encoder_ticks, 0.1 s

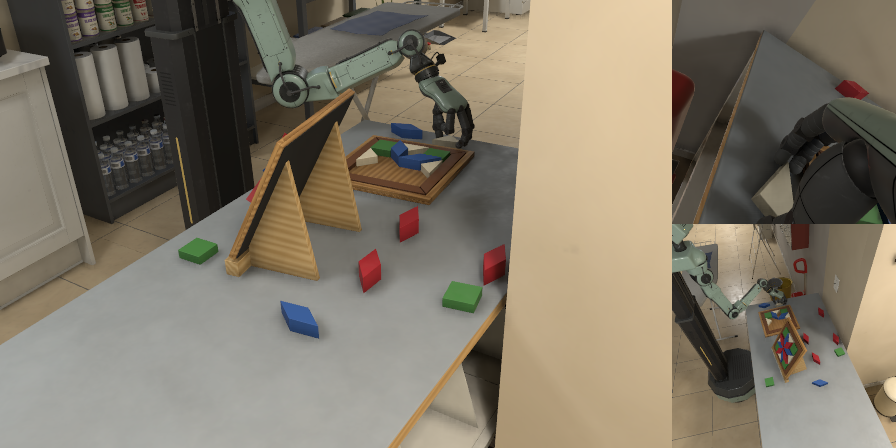R joints -30 9 104 -26 -87 42, 577 197 25, 0 0 -100, 96 -29 0, 59, tips 19 17 149, 31 94 150, 9 95 150, -14 48 80. Torso joints 653. Base. Camera 1323 -1398 755, -51 71 -49, 83 56 -5
1708,2153,3237,1751,1061,2523,59,19,17,149,31,94,150,9,95,150,-14,48,80,653,0,0,2048

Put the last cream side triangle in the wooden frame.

1708,2153,3237,1751,1062,2523,55,19,21,149,31,91,150,9,92,150,-14,48,80,653,0,0,2048
